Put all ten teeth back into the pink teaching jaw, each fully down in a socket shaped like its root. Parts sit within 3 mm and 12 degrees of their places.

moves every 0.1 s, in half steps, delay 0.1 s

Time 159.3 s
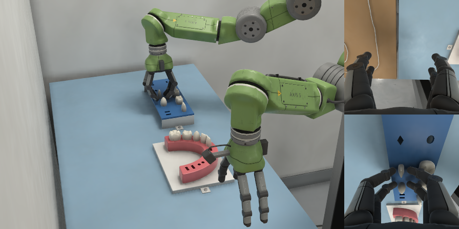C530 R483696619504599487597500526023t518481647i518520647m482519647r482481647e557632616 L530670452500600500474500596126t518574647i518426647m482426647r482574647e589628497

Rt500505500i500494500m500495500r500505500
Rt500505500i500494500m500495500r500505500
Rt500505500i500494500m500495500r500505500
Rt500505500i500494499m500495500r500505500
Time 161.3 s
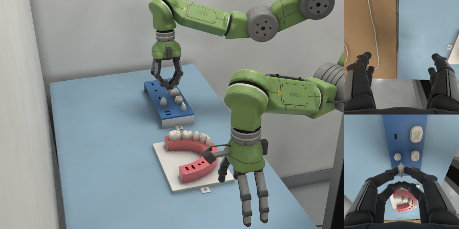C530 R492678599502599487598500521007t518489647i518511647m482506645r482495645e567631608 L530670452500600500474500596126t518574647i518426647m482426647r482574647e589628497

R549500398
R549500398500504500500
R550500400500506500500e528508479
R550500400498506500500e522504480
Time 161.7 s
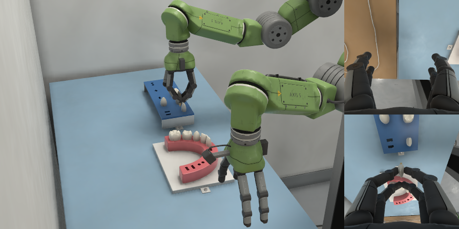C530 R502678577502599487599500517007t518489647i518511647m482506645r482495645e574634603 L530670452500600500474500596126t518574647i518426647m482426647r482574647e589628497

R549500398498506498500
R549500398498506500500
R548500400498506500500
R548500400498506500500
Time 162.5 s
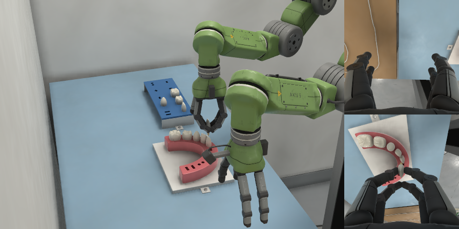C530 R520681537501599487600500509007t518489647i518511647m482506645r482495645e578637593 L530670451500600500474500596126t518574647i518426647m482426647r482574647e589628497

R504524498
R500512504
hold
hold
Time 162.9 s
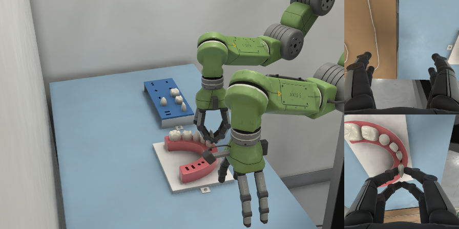C530 R521686536501599486600500508007t518489647i518511647m482506645r482495645e578639594 L530670451500600500474500596126t518574647i518426647m482426647r482574647e589628497

hold
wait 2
R500500504
hold
hold
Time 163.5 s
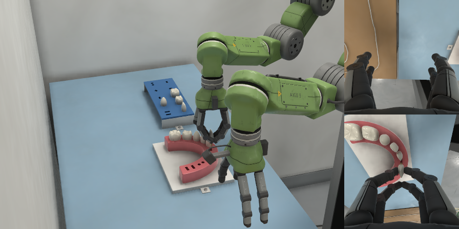C530 R521686536501599486600500508007t518489647i518511647m482506645r482495645e578639594 L530670451500600500474500596126t518574647i518426647m482426647r482574647e589628497

hold
R502514502500504500500
R504530502500506502500
R504536500
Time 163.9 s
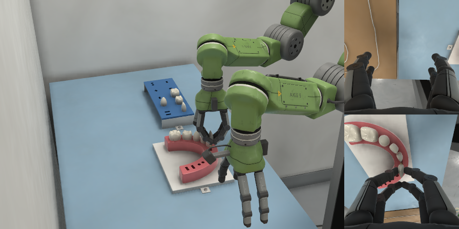C530 R521689536501599487600500506007t518489647i518511647m482506645r482494645e579640594 L530670451500600500474500596126t518574647i518426647m482426647r482574647e589628497

R502532500500502500500
R502524502
R502516504
R502510504
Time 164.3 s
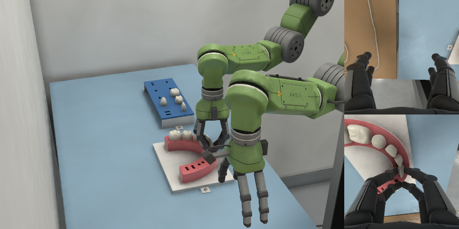C530 R521695536501599487600500505007t518489647i518511647m482506645r482495645e579641594 L530670451500600500474500596126t518574647i518426647m482426647r482574647e589628497

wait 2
R502500502
Rt500509497i500488495m500491496r500509496
Rt500503499i500496499m500497499r500503499
R502498502t500499500i500501500m500501500r500499500
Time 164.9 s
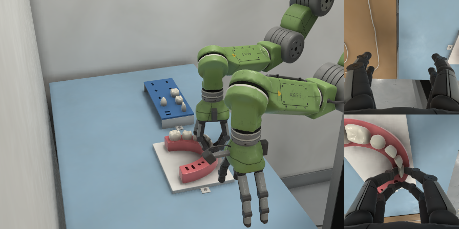C530 R521695536500599487600500505008t518488647i518512647m482506646r482494646e579641594 L530670451500600500474500596126t518574647i518426647m482426647r482574647e589628497

Rt500499500i500501500m500501500r500499500
Rt500498500i500502500m500502500r500498500
Rt500498500i500502500m500502500r500498500
Rt500495500i500505500m500507500r500493500
R502496502t500499499i500501499m500504500r500496500
R502478502t500495499i500505499m500509500r500491500
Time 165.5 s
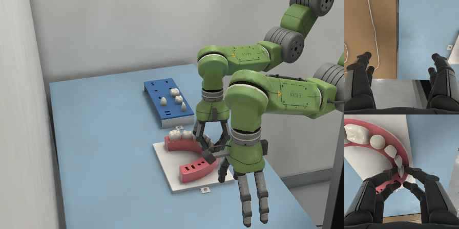C530 R521695536501599487600500505017t518483647i518516647m482512646r482488646e579641594 L530670451500600500474500596126t518574647i518426647m482426647r482574647e589628497

R500458504t500497500m500507501r500492501
R494448521502496502500m500506501
R489448543504494502500
R482464572506492499500m500502500
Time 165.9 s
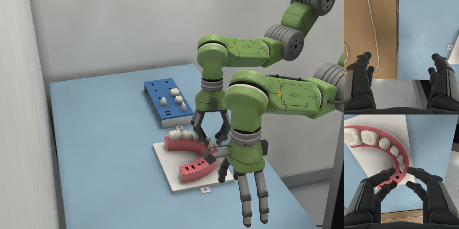C530 R520685540500599488600501507023t518480647i518520646m482519647r482481647e579639595 L530670451500600500474500596126t518574647i518426647m482426647r482574647e589628497

R472482598506490499500
R470496610506490499500
R468500612508490501500
R468500610508490501500
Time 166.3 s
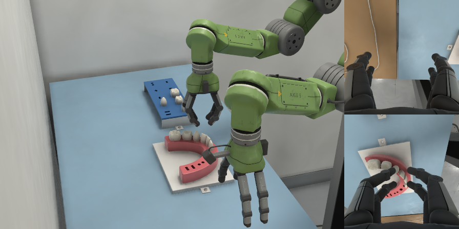C530 R513683562501600492599500514024t518480647i518520646m482520646r482480647e580637601 L530670452500600500474500596126t518574647i518426647m482426647r482574647e589628497

R470500610508490501500
R470502610508490501500
R469504608508490501500
R474516595508490501500 L502498502
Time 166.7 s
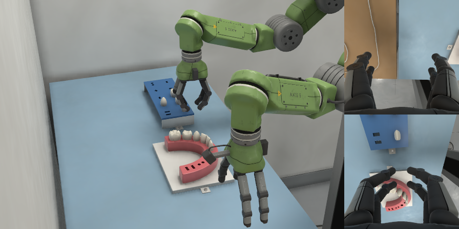C530 R506683585501600496598500521024t518480647i518520646m482520646r482480647e579635605 L530670451500600500474500596126t518574647i518426647m482426647r482574647e589628497

R478530577506492503500
R487546548504494502500
R496552521
R500544504502498502500
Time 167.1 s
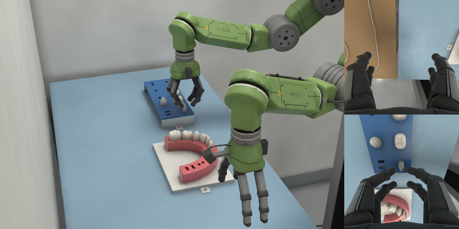C530 R503692596501600499597499526024t518480647i518520646m482520646r482480647e579638607 L530669452500600500474500596126t518574647i518426647m482426647r482574647e589628497

R502530500
R502516500
hold
hold
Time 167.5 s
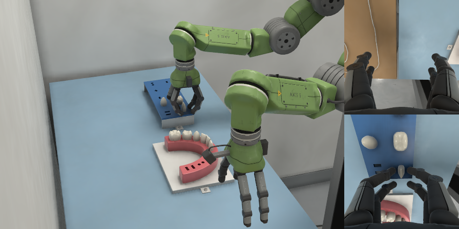C530 R503697596500600500596500526024t518480647i518520646m482520646r482480647e580639607 L530670452500600500474500596126t518574647i518426647m482426647r482574647e589628497

hold
Rt500503500i500498500m500498500r500502500
Rt500506500i500496500m500495500r500505500
Ri500496500
Rt500506500i500496500m500495500r500505500
Rt500506500i500495500m500495500r500505500
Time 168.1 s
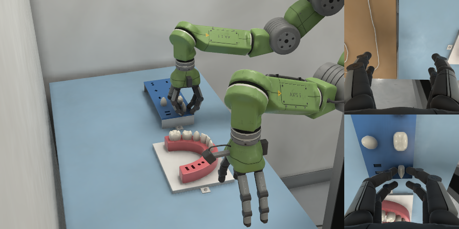C530 R503697596500600500596500526015t518486647i518516646m482516646r482485647e580639607 L530670452500600500474500596126t518574647i518426647m482426647r482574647e589628497

Rt500506500m500495500r500505500
Rt500500499i500501500m500495500r500505500
Rm500495500r500505500
Rm500495500r500505500
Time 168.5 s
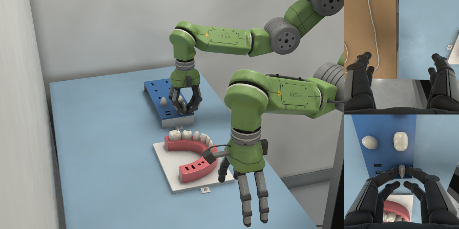C530 R503697596500600500596500526012t518488647i518516647m482510647r482490647e580639607 L530670452500600500474500596126t518574647i518426647m482426647r482574647e589628497

Ri500499500m500495500r500505500
Rt500502500i500496499m500498499r500503499
Rt500506498i500490497m500493496r500508496
Rt500510496i500486494m500488493r500513493
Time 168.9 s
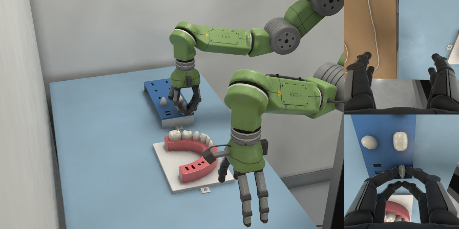C530 R503697596500600500596500526011t518488647i518515647m482507647r482494647e580639607 L530670452500600500474500596126t518574647i518426647m482426647r482574647e589628497

Rt500511495i500486494m500487493r500513493
R502496500i500486494m500487493r500513493
R502478500m500487494
R502458500500502500500
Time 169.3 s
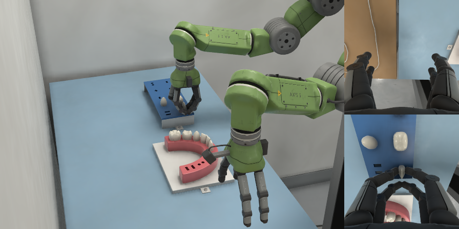C530 R503696596500600500596500526009t518489646i518513646m482506645r482495646e580639607 L530670452500600500474500596126t518574647i518426647m482426647r482574647e589628497

R503434492500506500500
R506422477500512500500
R515436448500518500500
R521460419500522498500
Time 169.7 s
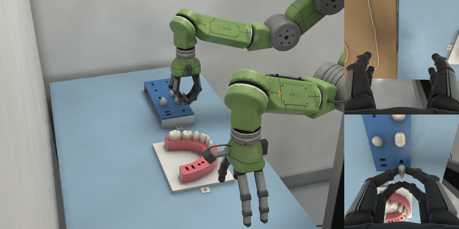C530 R504682592499600500598501520009t518489646i518513646m482506645r482495646e579635606 L530669452500600500474500596126t518574647i518426647m482426647r482574647e589628497

R525482401500522498500
R527494395500522500500
R528500390500522500500
R528498390498524500500
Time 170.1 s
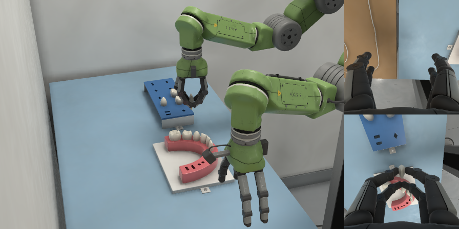C530 R509679571499600501600501504009t518489646i518513646m482506645r482495646e577635600 L530670451500600500474500596126t518574647i518426647m482426647r482574647e589628497

R529498392498524500500
R527500395498522500500
R527500395498522498500
R527502396498522500500
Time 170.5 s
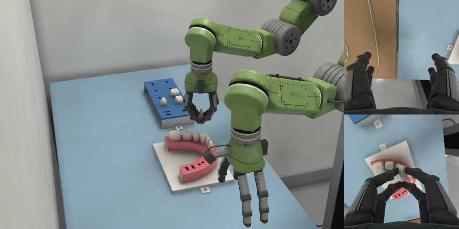C530 R515679547500600501599501487009t518489646i518513646m482506645r482495646e574635591 L530670451500600500474500596126t518574647i518426647m482426647r482574647e589628497

R521514417498520500500
R516526440498516500500
R509530469
R505528491496504500500
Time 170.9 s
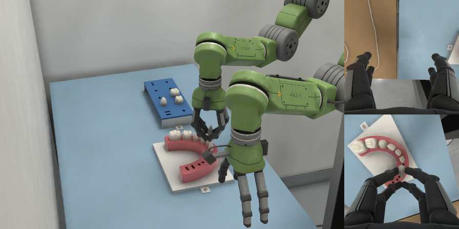C530 R519683531500600501596500474009t518489646i518513646m482506645r482495646e572636584 L530670451500600500474500596126t518574647i518426647m482426647r482574647e589628497

R502518504
hold
R500500502
hold
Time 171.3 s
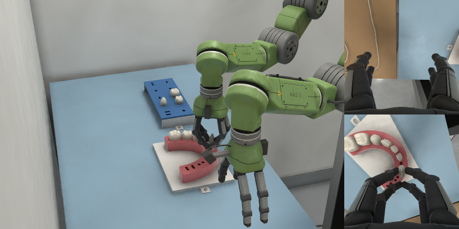C530 R519686530500600500596500473009t518489646i518513646m482506645r482495646e572638585 L530669452500600500474500596126t518574647i518426647m482426647r482574647e589628497

R500500502
R500512504498502502500
R500528504494502505500
R500536504
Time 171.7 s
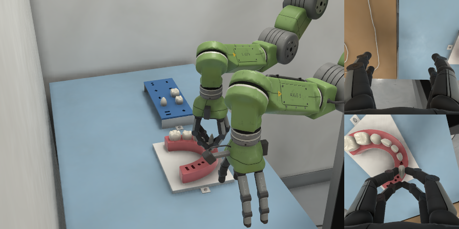C530 R518688530499600499596501472009t518489646i518513646m482506645r482495646e573639586 L530670451500600500474500596126t518574647i518426647m482426647r482574647e589628497

R500536504
R500528502
R502520502
R502508502
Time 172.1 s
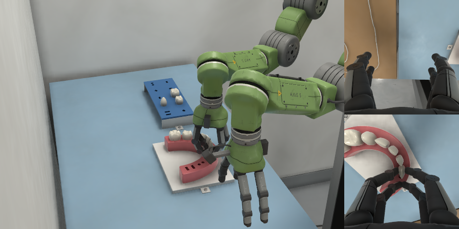C530 R518695530498600498596501472009t518489646i518513646m482506645r482495646e574641587 L530670451500600500474500596126t518574647i518426647m482426647r482574647e589628497

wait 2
Rt500506498i500493498m500493497r500507497
Rt500501500i500499500m500499500r500501500
Rt500499500i500501500m500501500r500499500
Rt500498500i500501500m500501500r500499500
R502500502t500498499i500502499m500502499r500498499
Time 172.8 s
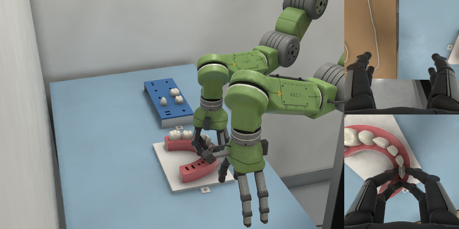C530 R518696530498600497596501472012t518488646i518515646m482508646r482493646e574641587 L530670451500600500474500596126t518574647i518426647m482426647r482574647e589628497

Rt500497500i500502500m500503500r500498500
R502496502t500498500m500503500r500497500
R502478502t500493500i500507500m500510500r500489500
R500458504t500491500i500509500m500513500r500486500
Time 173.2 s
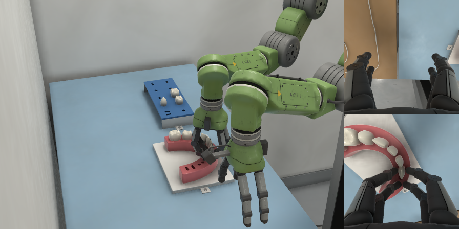C530 R518696531498600498596501472016t518485646i518517646m482510646r482491646e574641587 L530670451500600500474500596126t518574647i518426647m482426647r482574647e589628497

R496446517500494500500t500493501i500507501m500511501
R488446534502490498500i500502501m500507501r500493501
R474460561502486498500t500499500
R465480586502482500500i500499500
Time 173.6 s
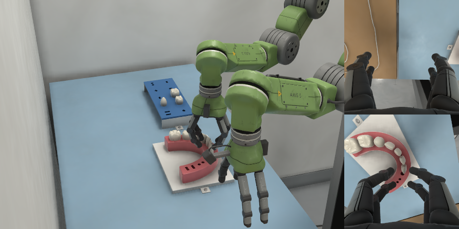C530 R516685535498600497597501477032t518476647i518524647m482522646r482478646e573638589 L530670451500600500474500596126t518574647i518426647m482426647r482574647e589628497

R461494601502480500500r500499500
R459498603502480500500
R457498603502480500500
R457498601502480500500
